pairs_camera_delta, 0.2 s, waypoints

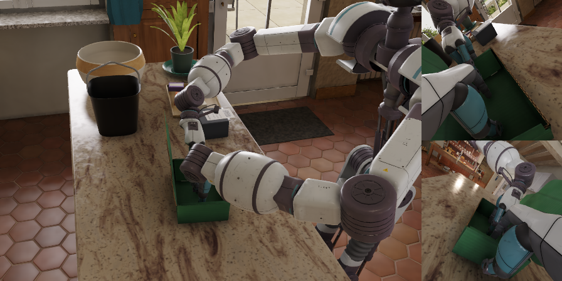R -50 95 1489, -2 97 24, 8 24 -97, 31, tips 21 23 153, 22 95 155, 9 54 81. L -35 183 1393, -5 84 55, 12 55 -83, 39, tips 21 -17 153, 21 -98 154, 9 -55 93. Base. Camera 938, 3 -84 -55

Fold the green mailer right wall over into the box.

R: position x=-2 y=-2 z=+3 rotation rx=+0.0 ry=+0.3 rz=-0.9 grip=-1 thumb thumb_x=+0 thumb_y=+0 thumb_z=+1 index index_x=+0 index_y=-4 index_z=+0 middle middle_x=-1 middle_y=+0 middle_z=+13 | L: position x=+0 y=+16 z=+9 rotation rx=-0.3 ry=+0.1 rz=-0.5 grip=+3 thumb thumb_x=+4 thumb_y=+0 thumb_z=+1 index index_x=-1 index_y=-6 index_z=+1 middle middle_x=+0 middle_y=+0 middle_z=+0 | base forward=+0 left=+0 turn_left=+0.0
